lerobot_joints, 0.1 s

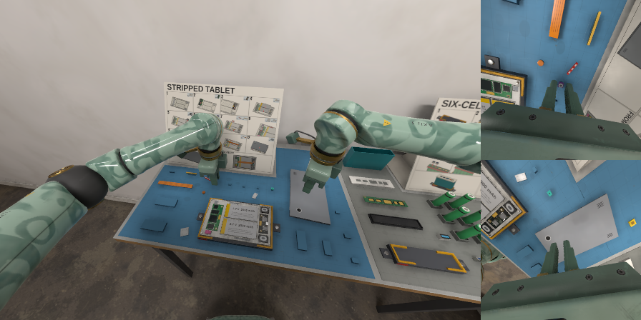R joints 100 48 -92 116 -126 107 -26, 458 -196 909, 1 0 -100, 87 -49 1, 12. L joints 78 20 -71 87 110 -123 5, 533 86 848, 0 0 -100, 99 -15 0, 17. Torso joints 254. Base. Head 0 45. Camera 184 0 1291, 71 0 -71, 0 -100 0
{"right_j1.pos": 100.4, "right_j2.pos": 47.8, "right_j3.pos": -91.6, "right_j4.pos": 116.0, "right_j5.pos": -125.9, "right_j6.pos": 106.5, "right_j7.pos": -26.3, "right_grip.pos": 11, "left_j1.pos": 78.3, "left_j2.pos": 20.5, "left_j3.pos": -70.8, "left_j4.pos": 87.1, "left_j5.pos": 110.4, "left_j6.pos": -122.6, "left_j7.pos": 5.3, "left_grip.pos": 16, "t1.pos": 254.2, "forward.pos": 0.0, "left.pos": 0.0, "turn_left.pos": 0.0, "pan.pos": -0.1, "tilt.pos": 44.9}

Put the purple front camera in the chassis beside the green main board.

{"right_j1.pos": 100.4, "right_j2.pos": 47.8, "right_j3.pos": -91.6, "right_j4.pos": 116.0, "right_j5.pos": -125.9, "right_j6.pos": 106.5, "right_j7.pos": -26.3, "right_grip.pos": 11, "left_j1.pos": 77.8, "left_j2.pos": 20.4, "left_j3.pos": -70.7, "left_j4.pos": 86.9, "left_j5.pos": 109.6, "left_j6.pos": -122.2, "left_j7.pos": 4.8, "left_grip.pos": 15, "t1.pos": 254.2, "forward.pos": 0.1, "left.pos": 0.1, "turn_left.pos": 0.0, "pan.pos": -0.2, "tilt.pos": 45.0}
